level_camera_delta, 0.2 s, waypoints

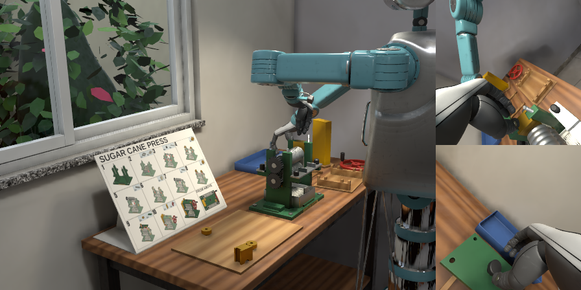R 256 565 1963, 0 100 0, -81 0 59, 44, tips 15 17 125, 21 77 126, 4 76 125. L 281 405 1669, -9 99 7, -60 0 -80, 11, tips 16 -35 123, 21 -59 124, 4 -62 125. Base. Camera 647, -1 26 97, 100 2 0

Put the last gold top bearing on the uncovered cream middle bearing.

R500500500500500500501t500501500i500500500m500499500 L500500500500500500509t499505502i500495501m500498501
